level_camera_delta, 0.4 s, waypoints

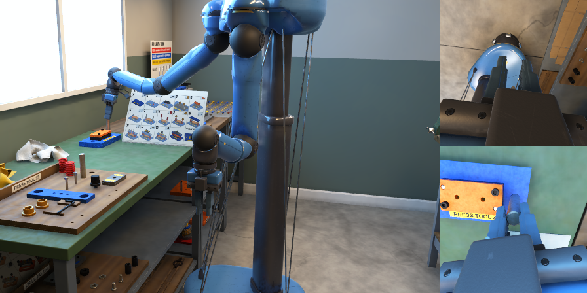R -580 403 2194, -21 98 -1, -3 0 100, 19. L -38 497 1182, 0 100 -1, -96 0 28, 21. Base. Camera 1376, 0 24 97, 100 -2 0

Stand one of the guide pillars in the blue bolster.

R500501500500500500481 L500500500 B500500500
